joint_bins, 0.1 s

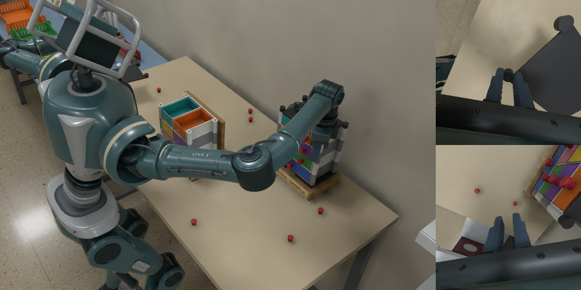R joints 120 61 -111 77 -77 99 65, 488 -435 257, 0 0 -100, 77 64 0, 16. L joints 104 112 -101 132 -93 95 -50, 242 438 127, 1 0 -100, 94 34 0, 17. Torso joints 402. Base. Camera -294 -984 1088, 46 59 -66, 80 -61 2

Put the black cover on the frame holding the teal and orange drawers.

128 128 128 128 128 128 128 39 132 117 140 133 143 138 132 1 128 128 128 128
